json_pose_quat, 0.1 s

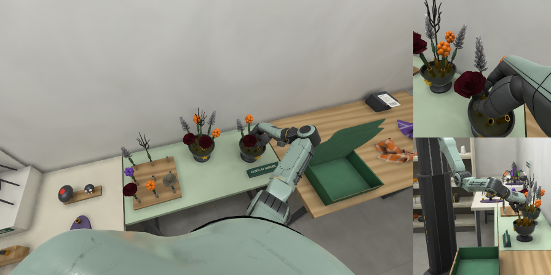R 661 150 182, -28 36 -89, 58 80 15, 2, tips 20 41 149, 22 71 151, 8 53 78, -14 51 70. Base. Head 33 53. Camera 92 41 936, 50 33 -80, 55 -84 0
{"arm": {"position": [0.661, 0.150, 0.182], "rotation": [0.191, -0.282, -0.930, -0.137], "gripper": 0.002, "thumb": [0.020, 0.041, 0.149], "index": [0.022, 0.071, 0.151], "middle": [0.008, 0.053, 0.078], "ring": [-0.014, 0.051, 0.070]}, "base": [0.000, 0.000, 0.000], "head": [0.577, 0.926]}

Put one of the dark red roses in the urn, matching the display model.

{"arm": {"position": [0.672, 0.138, 0.204], "gripper": 0.011, "thumb": [0.020, 0.034, 0.149], "index": [0.021, 0.078, 0.150], "middle": [0.008, 0.052, 0.082], "ring": [-0.014, 0.050, 0.074]}}
